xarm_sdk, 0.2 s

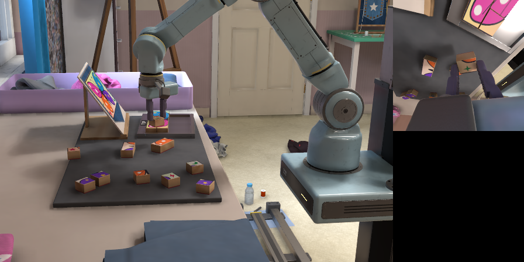R 575 -50 95, 0 -1 -100, -85 -53 0, 31. Camera 625 1346 482, -12 -95 -30, -99 12 1
arm.set_servo_cartesian([574.6, -49.8, 95.0, -180.0, -0.4, -58.2])
arm.set_gripper_position(366)

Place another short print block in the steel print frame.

arm.set_servo_cartesian([544.1, -93.3, 90.3, -180.2, -0.2, -79.8])
arm.set_gripper_position(314)
